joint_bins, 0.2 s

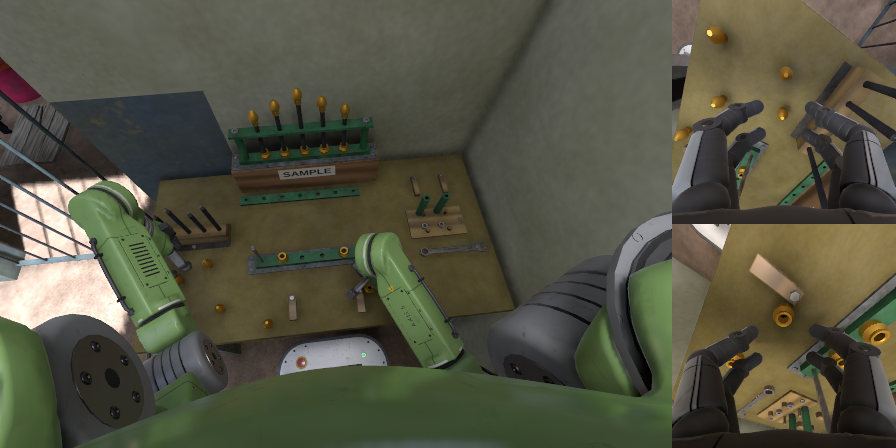R joints -24 -37 28 107 132 119 125, 300 -137 54, 9 -12 -99, 79 62 0, 55, tips 18 -35 147, 18 36 147, -18 35 146, -18 -35 147. L joints 27 -30 62 73 130 134 -48, 385 353 129, 0 0 -100, 88 47 0, 46, tips 18 31 147, 18 -31 147, -18 -30 147, -18 30 147. Torso joints 795. Base. Camera 92 -7 840, 43 -5 -90, -11 -99 0

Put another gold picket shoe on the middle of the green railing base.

128 130 121 126 134 116 138 111 128 128 128 128 128 128 128 128 128 128 128 128 128 128 128 128 128 128 128 92 128 128 128 128 128 128 128 128 128 128 128 128 128 128 128 128
